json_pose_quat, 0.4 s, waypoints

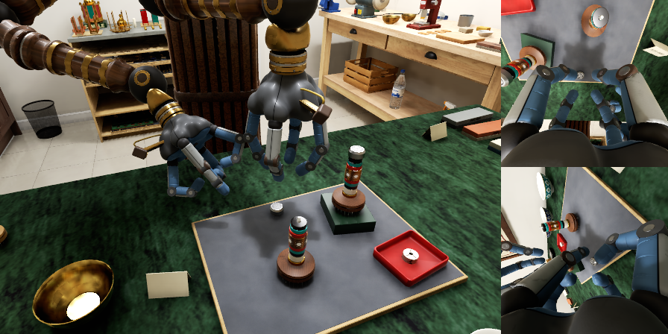R 721 106 123, 53 59 -62, -80 11 -58, 15, tips 0 0 178, 35 0 132, 0 34 132, -34 0 132. L 738 232 191, 2 0 -100, 93 -37 2, 46, tips 0 33 179, 32 0 179, 0 -33 179, -33 0 179. Base. Camera 1256 190 527, -83 -4 -55, -2 100 -3
{"right": {"position": [0.721, 0.106, 0.123], "rotation": [0.438, -0.667, 0.602, 0.001], "gripper": 0.015, "thumb": [0.000, 0.000, 0.178], "index": [0.035, 0.000, 0.132], "middle": [0.000, 0.034, 0.132], "ring": [-0.034, 0.000, 0.132]}, "left": {"position": [0.738, 0.232, 0.191], "rotation": [0.007, 0.826, 0.563, 0.007], "gripper": 0.046, "thumb": [0.000, 0.033, 0.179], "index": [0.032, 0.000, 0.179], "middle": [0.000, -0.033, 0.179], "ring": [-0.033, 0.000, 0.179]}, "base": [0.000, 0.000, 0.000]}

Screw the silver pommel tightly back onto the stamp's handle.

{"right": {"gripper": 0.014}, "left": {"position": [0.678, 0.223, 0.130], "rotation": [-0.001, 0.838, 0.546, -0.001], "thumb": [0.000, 0.032, 0.179], "middle": [0.000, -0.032, 0.179]}}
